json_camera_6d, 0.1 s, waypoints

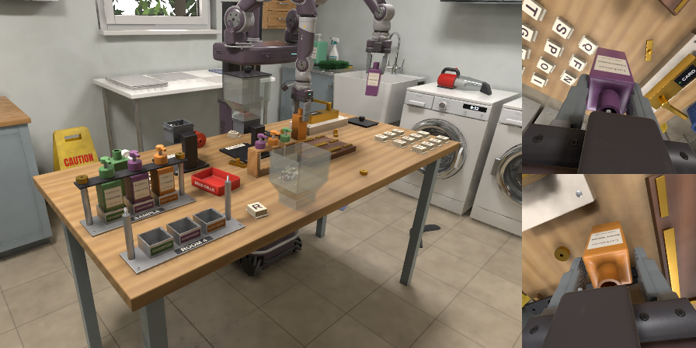R 173 -253 1634, -4 91 40, 53 36 -77, 63. L 481 -434 1562, -3 92 39, -92 -19 35, 50. Base. Camera 521, 3 -92 -40
{"right": {"position": [0.173, -0.253, 1.634], "rotation": [0.846, -0.187, 0.499, 0.531, 0.358, -0.768], "gripper": 0.063}, "left": {"position": [0.481, -0.434, 1.562], "rotation": [-0.396, 0.350, -0.849, -0.917, -0.186, 0.352], "gripper": 0.050}, "base": [0.000, 0.000, 0.000]}

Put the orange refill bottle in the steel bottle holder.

{"right": {"position": [0.173, -0.254, 1.634], "rotation": [0.847, -0.187, 0.498, 0.531, 0.358, -0.768], "gripper": 0.044}, "left": {"position": [0.481, -0.434, 1.562], "rotation": [-0.388, 0.353, -0.851, -0.921, -0.185, 0.344], "gripper": 0.044}, "base": [0.000, 0.001, 0.000]}
